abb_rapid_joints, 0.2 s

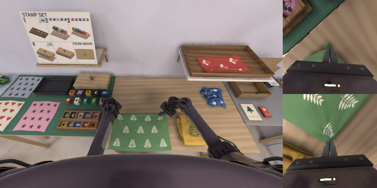R joints 15 19 -23 69 -47 -59 -67, 494 -187 852, 14 4 -99, 73 67 13, 3. L joints 5 -6 -2 75 18 -70 30, 493 196 853, 14 0 -99, 70 -70 10, 2. Torso joints 944. Base. Head 0 55. Camera 128 -1 1644, 57 0 -82, 0 -100 0
T_ROB_R: MoveAbsJ [15.0,18.7,-23.3,69.2,-46.7,-58.8,-67.2], vmax, fine, tool0;
T_ROB_R: g_MoveTo 2.8;
T_ROB_L: MoveAbsJ [4.6,-5.8,-1.5,74.6,18.0,-70.3,29.5], vmax, fine, tool0;
T_ROB_L: g_MoveTo 2.3;
Set_torso [943.9];
Set_base [0.0,0.0,0.0];
Set_head [0.0,55.0];

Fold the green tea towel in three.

T_ROB_R: MoveAbsJ [17.3,18.1,-24.8,65.4,-44.8,-57.3,-68.8], vmax, fine, tool0;
T_ROB_R: g_MoveTo 0.0;
T_ROB_L: MoveAbsJ [6.8,-6.1,-0.7,70.8,17.3,-68.7,29.7], vmax, fine, tool0;
T_ROB_L: g_MoveTo 3.6;
Set_base [-0.2,0.0,0.0];
